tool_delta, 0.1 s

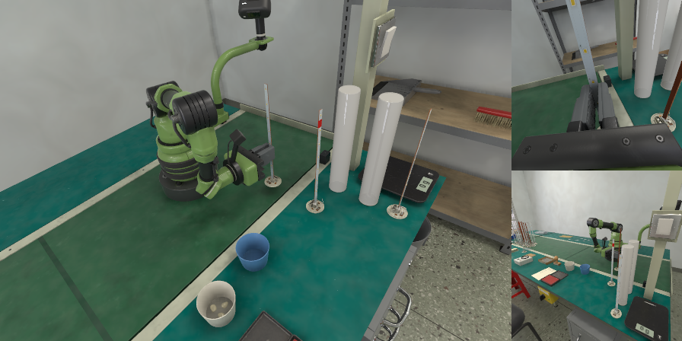R -9 423 592, 78 0 63, 63 -1 -78, 9. Camera 1313, -6 63 78, 100 9 0

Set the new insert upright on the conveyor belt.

R484462511508500501492
